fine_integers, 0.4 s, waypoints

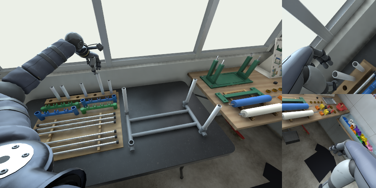R 381 -440 344, 0 0 -100, 88 -48 0, 96, tips 15 -12 123, 21 106 124, 4 106 125, -13 107 122, -28 104 102. L 569 551 234, -6 -1 -100, -93 -37 5, 38, tips 15 -20 124, 23 -73 125, 6 -73 126, -10 -40 66, -21 -39 60. Base. Head 26 43. Camera 125 36 617, 66 32 -68, 43 -90 0
38077,-43950,34354,-27016,-15981,24,9600,1494,-1203,12307,2111,10564,12424,395,10632,12533,-1255,10667,12163,-2815,10435,10223,56911,55056,23416,25740,-17366,-686,3815,1459,-1989,12436,2332,-7294,12502,601,-7315,12552,-977,-4000,6591,-2105,-3883,6001,0,0,0,4489,7505

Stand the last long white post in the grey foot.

38075,-43976,34333,-27014,-15983,21,9600,1492,-1200,12307,2112,10562,12425,393,10631,12533,-1256,10666,12164,-2816,10434,10224,56934,55043,21824,25750,-17368,-686,2950,1459,-2489,12436,2332,-6893,12502,601,-6814,12552,-981,-4009,6595,-2078,-3874,6001,-1,0,-4,4486,7506
